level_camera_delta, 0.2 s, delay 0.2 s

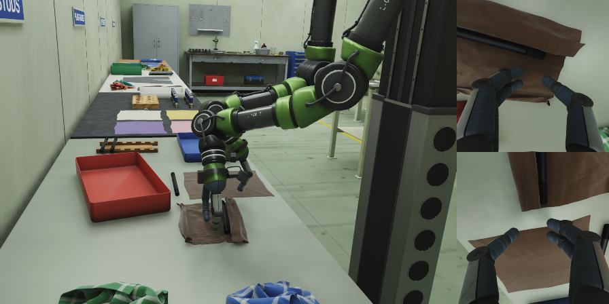R 22 450 1146, -5 100 -1, -100 -5 -7, 45, tips 0 -32 145, 12 31 146, -12 30 146. L -22 457 928, 0 100 0, 24 0 -97, 30, tips 0 24 146, 12 -23 147, -12 -23 147. Base. Camera 1316, 1 29 96, 100 -4 0

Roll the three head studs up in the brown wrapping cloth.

R500522490501500496501t500499500i500501500m500501500 L502517501500500500499t500500500i500500500m500499500 B500500500
